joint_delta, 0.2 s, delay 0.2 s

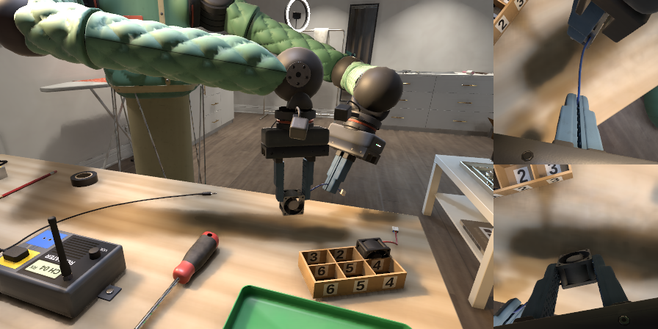R joints 80 -1 -96 67 -104 79 77, 838 260 855, 10 -1 -99, -11 -99 0, 39. L joints 46 55 -51 94 86 -73 -49, 808 357 844, 11 -44 -89, -97 -24 0, 1. Torso joints 704. Camera 1284 56 1097, -90 23 -36, 25 97 0

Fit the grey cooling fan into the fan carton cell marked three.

R513468516387522504413490 L551447500422487467501499
